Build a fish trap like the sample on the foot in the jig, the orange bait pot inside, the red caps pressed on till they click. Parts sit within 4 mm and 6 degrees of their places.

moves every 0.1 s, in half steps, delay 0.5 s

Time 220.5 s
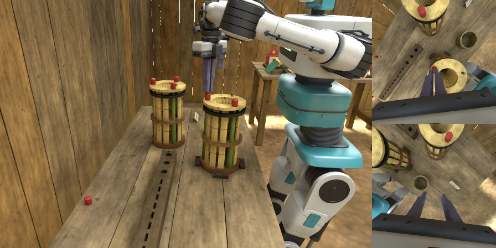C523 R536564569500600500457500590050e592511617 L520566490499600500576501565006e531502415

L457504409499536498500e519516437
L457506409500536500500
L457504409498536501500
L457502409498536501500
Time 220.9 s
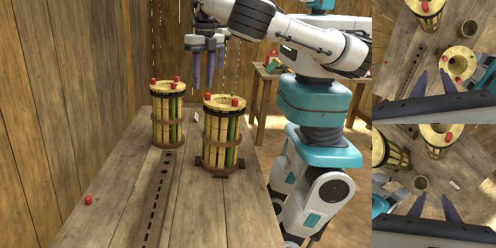C523 R536564569500600500457499590050e592511617 L512562473500600500589500546040e534503401

L456502410498536501500
L456504410498536501500e523508462
L458504413498536501500
L461502417500534500500
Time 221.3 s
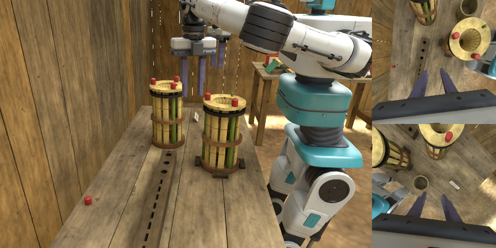C523 R536564569500600500457500590050e592511617 L501563451500600500598500517040e539507388

L467502432500526500500
L478502452
L488502474498504501500
hold
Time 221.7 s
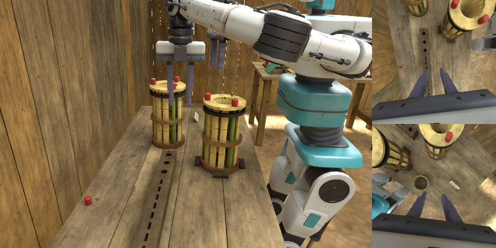C523 R536564569500600500457500590050e592511617 L493564433500600500600500494040e544510379

hold
hold
hold
B500500499
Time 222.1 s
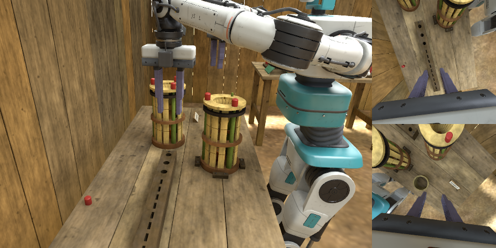C523 R536564569500600500457499590050e592511617 L488564422500600501598500482040e546511376

B500500491
B500500477
R501500502 B500500461
L500500503 B500500448
R502500503 L498500504 B500500438
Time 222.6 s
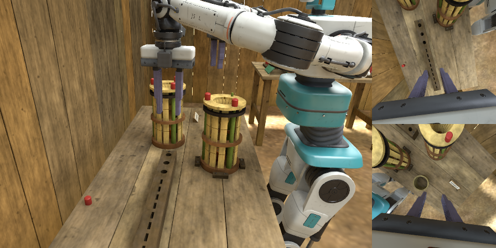C523 R536564569500600500457499590050e592511617 L488564422500600500598500482040e545511376

B500500433
B500500432
B500500435
B500500442
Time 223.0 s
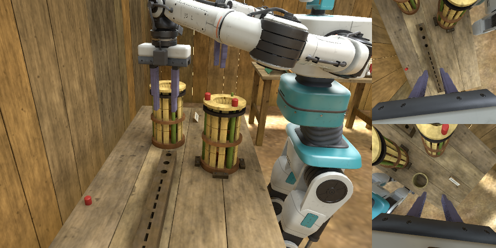C523 R546564578500600501467499594050e606511620 L482564437500600500596500471040e534511385

B500500454
B500500468
R499500498 L500500497 B500500484
R496500498 L499500496
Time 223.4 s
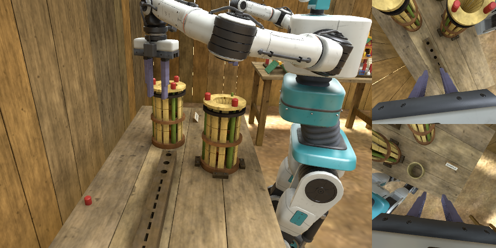C523 R564564590500600500484500599050e635511620 L476564463500600500589500455040e516511405

L499500496
hold
hold
L491510492498504501500
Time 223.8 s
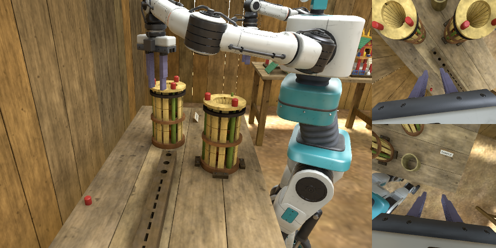C523 R578564597499600500497500600050e649511618 L475564482500600500583500444040e509511417

L480524480498508504500
L465544464496512508500
L452560451491518512500
L442570444490522513500
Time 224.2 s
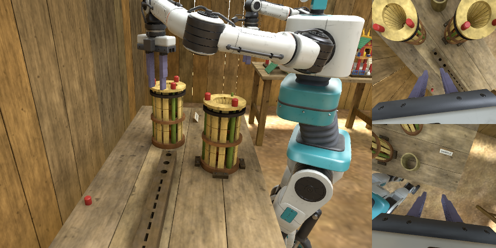C523 R578564596500600501497499600050e648511618 L475564481500600500583500444040e509511416

L438572442491524515500
L438574439491524515500
L438574439491524515500e507520477
L439574441491524515500
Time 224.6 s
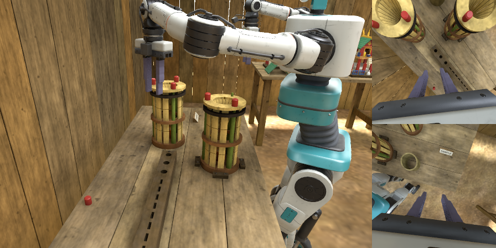C523 R578564596500600501497499600050e648511618 L469571476496600498579502438040e509515412

L438572442491524515500
L436574441491524515500
L436572441491524515500
L438572442491524515500
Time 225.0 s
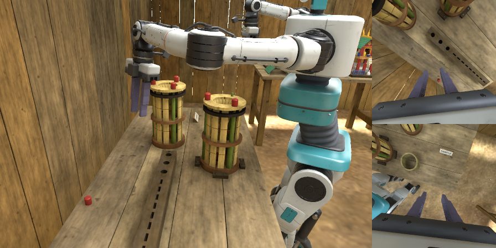C523 R578564596500600501497499600050e648511618 L454589461484598491564504423040e511521407

L438572442492524516500
L438574442492524516500
L439572444491524515500
L442570448491522515500e499532511
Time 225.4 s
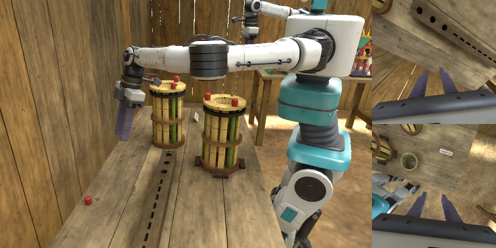C523 R578564596500600501497499600050e648511618 L440605448472595489548504413040e512527404

L447566455493520513500e498532517
L465554471497514510500e496528518
L483538488
L493518498
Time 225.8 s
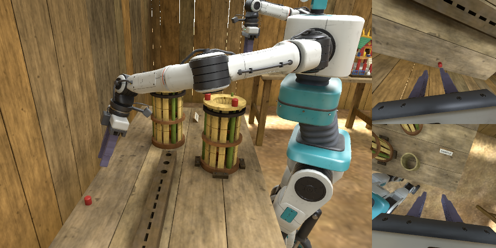C523 R578564596500600501497499600050e648511618 L429619437462592489533502406040e513534404

hold
hold
L501500502
hold
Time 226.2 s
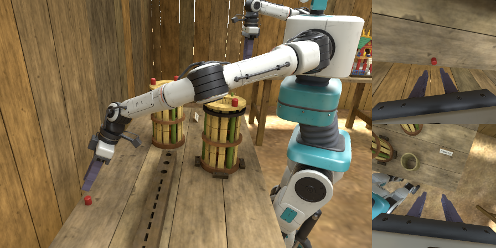C523 R578564596500600501497499600050e648511618 L420632428454588490521500402040e512540408

hold
hold
L500510500
L502524499
L502538499
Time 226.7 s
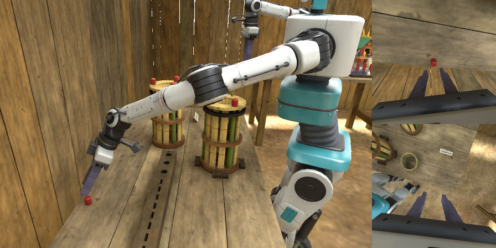C523 R578564596500600501497499600050e648511618 L419634428453588490521501402040e512540408

L500544497
L502540499
L500530500498500501500
L500516500
hold
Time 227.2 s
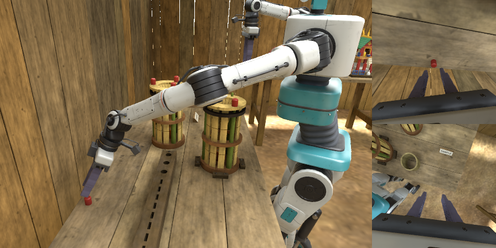C523 R578564596500600501497499600050e648511618 L419638428453588490521501402040e512543410

hold
L500500500500500500472
hold
hold
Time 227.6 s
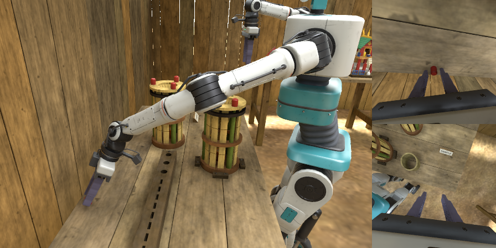C523 R578564596500600501497499600050e648511618 L420645428453588490521500402040e512547413

hold
hold
hold
hold
hold
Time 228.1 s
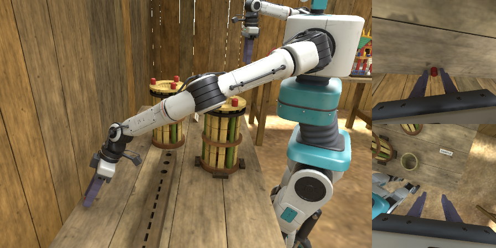C523 R578564596500600501497499600050e648511618 L419645428453588490521500402027e512547413

L500484500
L503464500500498500500
L518440504500486500500
L538424513502474499500
L560420522500468500500
L575424528499464498500e505454471
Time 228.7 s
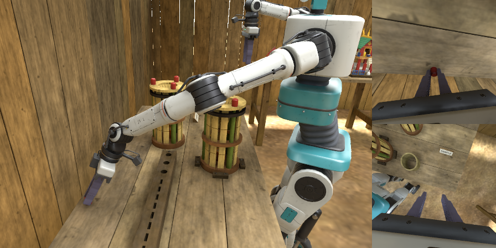C523 R578564596500600501497499600050e648511618 L419643428453588490521500402021e512547413

L583430529499462498500e506460478
L587436531500462497500e501468489
L588438533500462497500e501474494
L590436534499462498500
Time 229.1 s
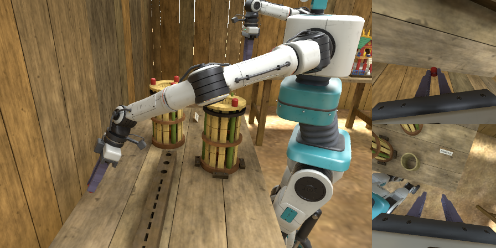C523 R578564596500600501497499600050e648511618 L427629431455588483536501407021e513537404

L590436534499462498500
L591438536499462498500
L593438535500462497500
L591436536500462497500
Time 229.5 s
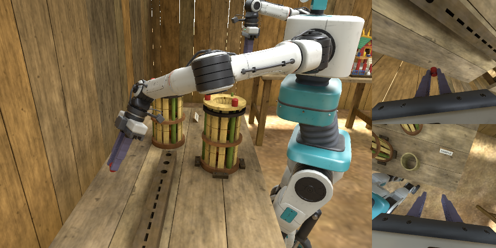C523 R578564596500600501497499600050e648511618 L448613438462588470563501422021e514530400

L591436536499462496500
Re500500500 L592438537498462497500e484470538
L592438537499462498500e487450538
L592436537500462497500e490434543
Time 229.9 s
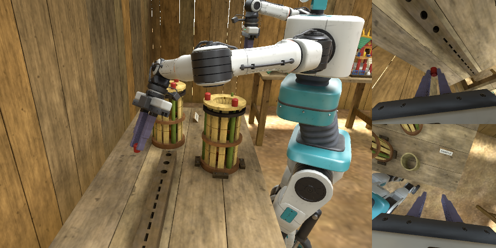C523 R578564596500600501497499600050e648511618 L467599446471588461582502443021e513526402

L592436537500462497500e496424544
L593436539499462496500e499424548
L594440543499462496500e506420551
L594444549500462497500e514414557
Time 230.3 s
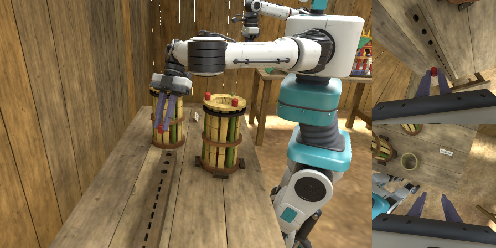C523 R578564596500600501497499600050e648511618 L487585453483588455594502467021e510519409

L592452557499462498500e515426562
L591464569500462497500e510452568
L588478578500462497500e506472574
L583488588502462499500e506482579
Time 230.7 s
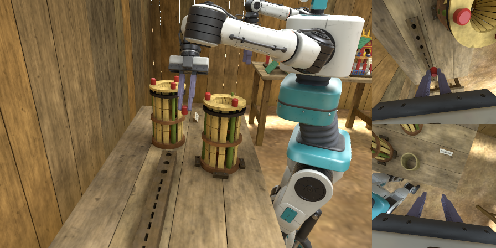C523 R578564596500600501497499600050e648511618 L504573461495588452600501491021e510503419

L581496592502462499500e507490581
L579500593500462497500e510494578
L574504589502462496500e512500574
L566508583503466498500
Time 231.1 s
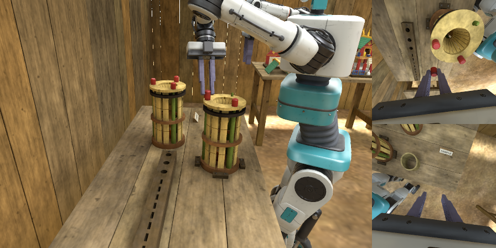C523 R578564596500600501497499600050e648511618 L523565474508588452598501518021e513491433

L545518559502478499500
L524524532e497520525
L510516513
L502506503
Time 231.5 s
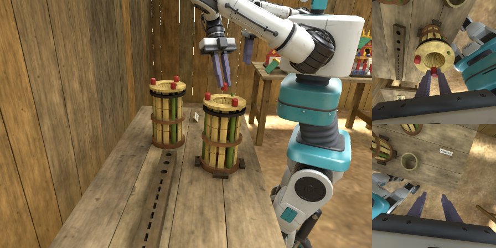C523 R578564596500600501497499600050e648511618 L541565496522587457588501547021e515489450

hold
hold
hold
hold
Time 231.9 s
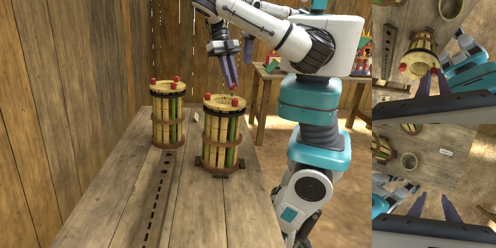C523 R578564596500600501497499600050e648511618 L546568502525587459585500553021e515492458

hold
L500508500
L501516502
L501520502
L500520500
L500518500
L500516500
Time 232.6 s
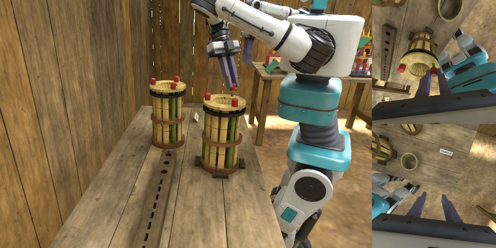C523 R578564596500600501497499600050e648511618 L546569502525588459585500553021e515493458

hold
hold
hold
L500502500501500502510
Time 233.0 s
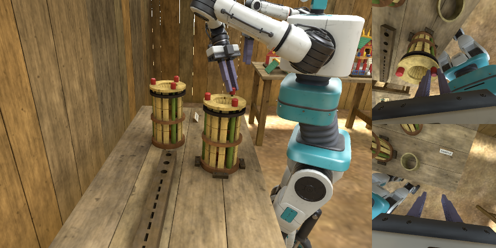C523 R578564596500600501497499600050e648511618 L546573502525587459585500553021e514495459

hold
hold
hold
hold
L500498500
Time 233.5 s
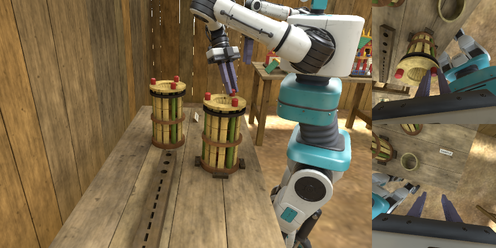C523 R578564596500600501497499600050e648511618 L546574502525588459585500553021e514495459

L500498500503500500500
L498496501509500505500
L498492501517500509500
L500490500524500514500
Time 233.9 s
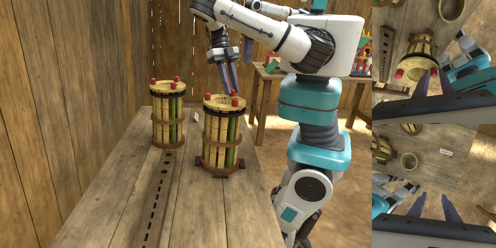C523 R578564596500600501497499600050e648511618 L546575502525588459585501553031e514495459

L500488500526498518500
L500488503528500516500
L500488503527500515500e509470450
L498486501525500516500
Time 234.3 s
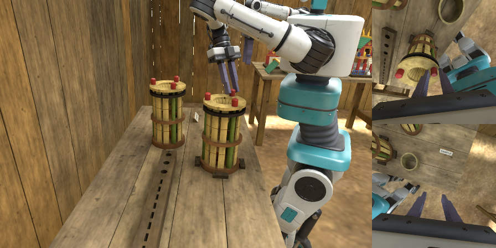C523 R578564596500600500497500600050e648511618 L546574502522591465585500553031e514493455

L498486501524500514500
L498490501520500513500
L498494501513500507500
hold
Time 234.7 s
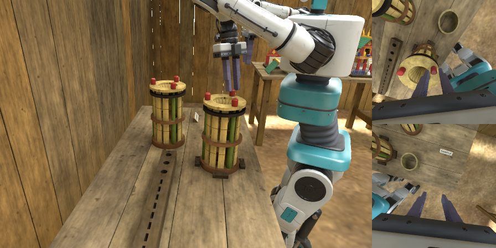C523 R578564596500600500497500600050e648511618 L546571502508599487585500553031e515487444

hold
L500500500500500500477
hold
hold
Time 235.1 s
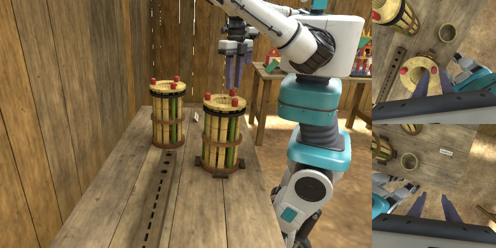C523 R578564596500600500497500600050e648511618 L545569503500600500585500553031e517484436

hold
hold
hold
L500502500
L500508500
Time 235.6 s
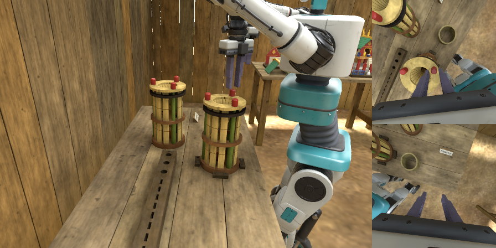C523 R578564596500600501497499600050e648511618 L545569503500600500585500553006e517484435

L500516500
L500518500
L500518500
L500524497
L500528497
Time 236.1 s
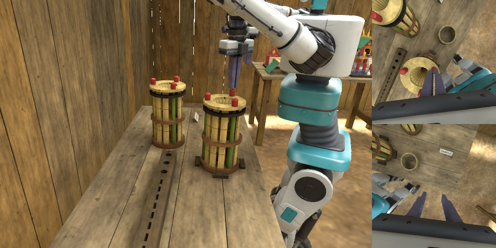C523 R578564596500600501497499600050e648511618 L545569503500600500585500553005e517484436

L499534496
L499538496
L498540494
L499540493
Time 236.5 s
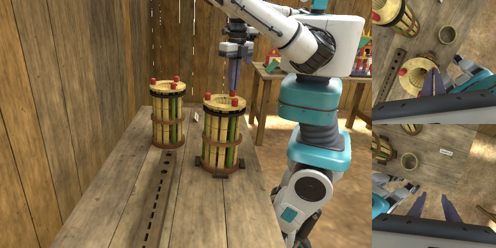C523 R578564596500600501497499600050e648511618 L545571503500600501585500553005e516485436

L499540493496500498500
hold
L498538491
L498526491
L498508491
L498482494e507488492
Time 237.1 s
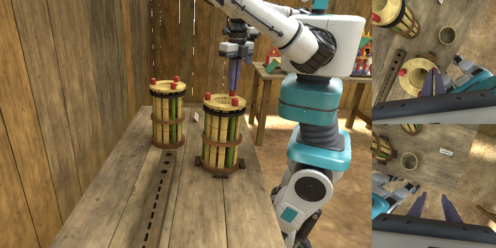C523 R578564596500600501497499600050e648511618 L545571504499600502585500553005e516485436

L497458490500500500540
L489452466500500500540
L477466434500500500540
L467484412500500500540
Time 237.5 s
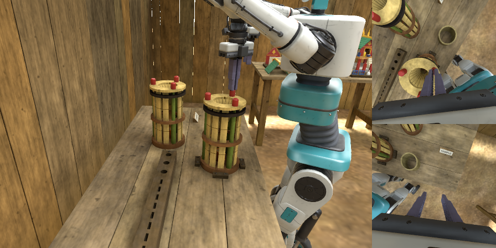C523 R578564596500600501497499600050e648511618 L545571503500600501585500553005e516485436

L463496400500500500528e515534385
L461502397e524544383
L461502397e530554386
L461502397e538564389
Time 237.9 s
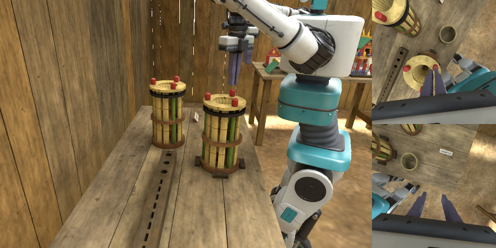C523 R578564597500600500497500600050e648511618 L543564498500600500585500553011e518484425

L461504397
L461504397
L461502397
L461502397
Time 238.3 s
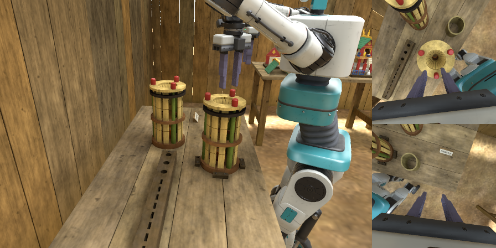C523 R578564596500600500497500600050e648511618 L535562476500600501585499553045e522494399

L461502397
L459502398
L461504401
L469504418e547532476
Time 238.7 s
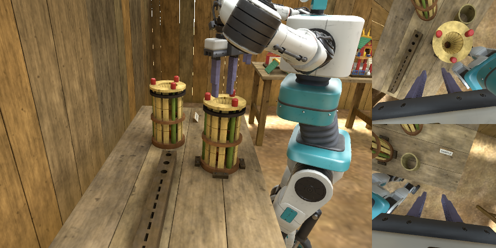C523 R578564596500600500497500600050e648511618 L527563454500600502585499553050e534512377

L475502436e538504483
L477500444e535498483
L477500444e531496488
L475502431e536500487
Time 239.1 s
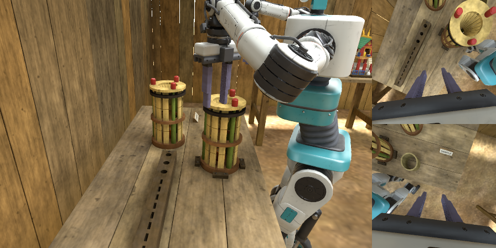C523 R578564596500600500497500600050e648511618 L518563430500600502585499553050e547528367

L469502420e536498487
L474502434e528498491
L484500459e516492495
L493500481e509490498
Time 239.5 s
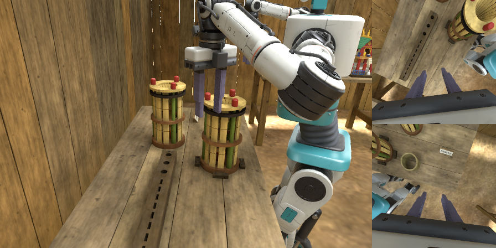C523 R578564596500600500497500600050e648511618 L514564418500600501585499553050e556529364

hold
L500500500498500501500
hold
hold
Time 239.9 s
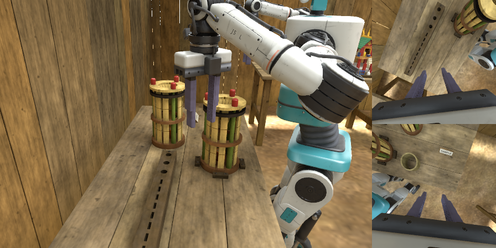C523 R578564596500600501497499600050e648511618 L508564403500600501585499553050e562529361

hold
hold
hold
hold
